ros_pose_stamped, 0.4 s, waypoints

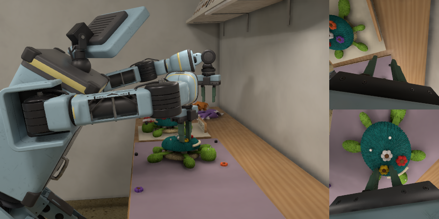R 511 23 102, 1 0 -100, 75 66 0, 29. L 677 353 192, 0 -1 -100, 89 -46 0, 39. Base. Camera 353 -1102 440, 7 98 -19, 100 -8 -3
right_pose: {position: {x: 0.5110, y: 0.0226, z: 0.1017}, orientation: {x: 0.410, y: 0.912, z: 0.000, w: 0.005}}
right_gripper: {position: 0.0288}
left_pose: {position: {x: 0.6774, y: 0.3534, z: 0.1916}, orientation: {x: 0.854, y: 0.521, z: -0.003, w: 0.004}}
left_gripper: {position: 0.0389}
base: {forward: 0.0000, left: 0.0000, turn_left: 0.000}

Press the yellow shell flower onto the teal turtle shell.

right_pose: {position: {x: 0.5101, y: 0.0231, z: 0.1007}, orientation: {x: 0.410, y: 0.912, z: 0.001, w: 0.005}}
right_gripper: {position: 0.0388}
left_pose: {position: {x: 0.6773, y: 0.3535, z: 0.1914}, orientation: {x: 0.854, y: 0.521, z: -0.003, w: 0.004}}
